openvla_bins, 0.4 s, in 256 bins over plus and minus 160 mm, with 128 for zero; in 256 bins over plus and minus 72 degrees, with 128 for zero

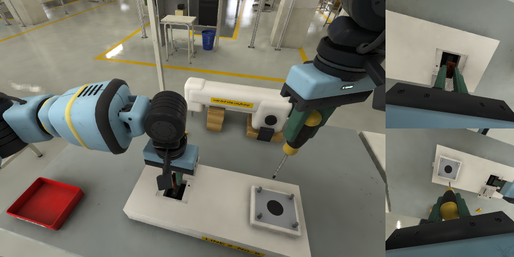R 193 6 324, 0 71 70, -97 16 -16, 29. L -48 128 464, -1 72 70, -97 -18 17, 17. Base. Head 6 45. Camera 526, 0 -71 -70

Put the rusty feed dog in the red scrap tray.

128 128 128 128 128 128 1 88 131 123 128 112 112 0 128 128 128 128 128
